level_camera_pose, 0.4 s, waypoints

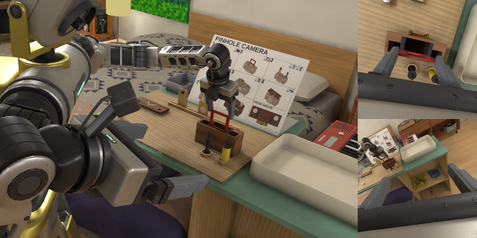R 8 274 445, 66 33 68, 67 15 -73, 110. L 183 538 1171, 21 94 27, 79 0 -61, 69. Base. Camera 684, 4 44 90, 100 -9 0
R502569361566533568567515427110 L546635543521594527579500439069 B500500500

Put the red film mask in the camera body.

L546639543521594527579500439059
